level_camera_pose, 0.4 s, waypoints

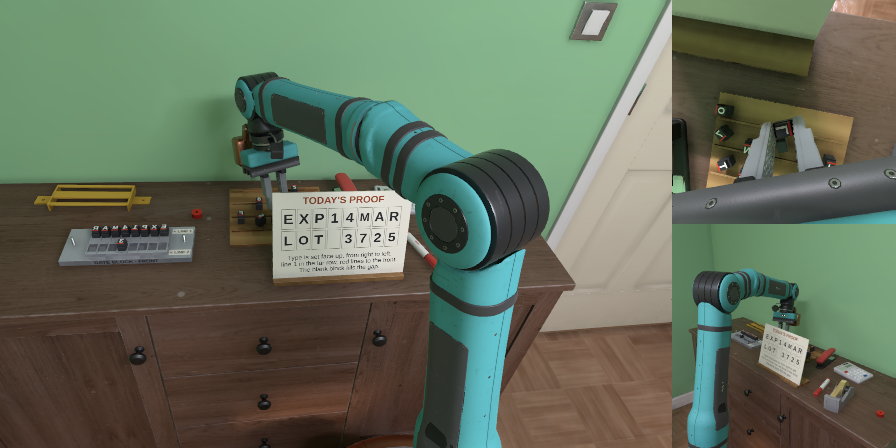R -68 637 815, 18 94 -27, -84 0 -54, 21. Camera 745, 6 64 76, 100 -9 0
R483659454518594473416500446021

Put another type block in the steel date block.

R458654446527595488452503412000
